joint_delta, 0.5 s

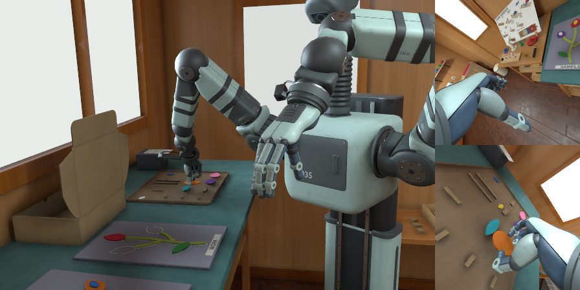R joints 141 16 -65 135 10 -8 82, 97 -537 44, -2 -1 -100, -82 -57 2, 22, tips 13 15 91, 14 62 91, 6 36 56, -8 35 50. L joints 153 30 59 100 69 -19 -23, 504 165 291, 0 0 -100, -100 0 0, 81, tips 13 10 103, 18 -89 104, 3 -89 105, -11 -90 102. Torso joints 680. Base. Camera 971 526 475, -67 -71 -21, -72 69 -3

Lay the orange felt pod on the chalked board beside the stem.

R515449539481461608287496t500502499i500497499m500500501r500499501 L501500500501500500501500 B500500500
